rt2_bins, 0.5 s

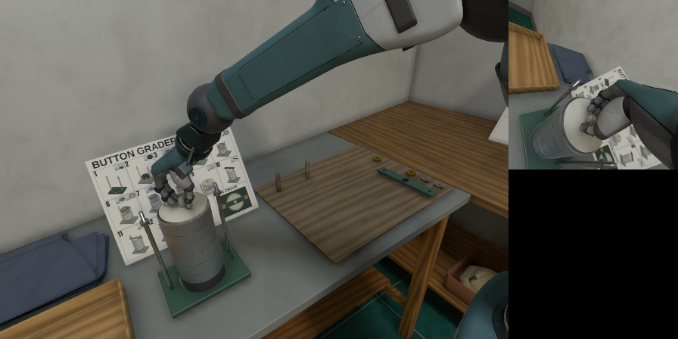R 642 168 245, 5 -2 -100, 95 30 4, 24, tips 15 27 124, 21 66 125, 4 67 126. Base. Camera 177 376 586, 63 -58 -51, -72 -68 -11

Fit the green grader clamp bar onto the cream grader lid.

0 127 125 144 128 128 127 190 128 128 128 128 127 129 128 127 128 128 128 128
